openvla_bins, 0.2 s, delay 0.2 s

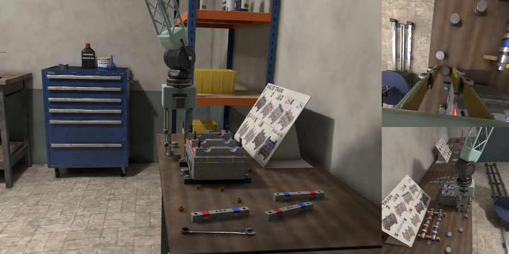R -51 84 1303, -3 97 23, 99 0 14, 48. Base. Camera 427, 3 -97 -23

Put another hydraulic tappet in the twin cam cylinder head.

128 128 128 128 128 128 26 128 128 128
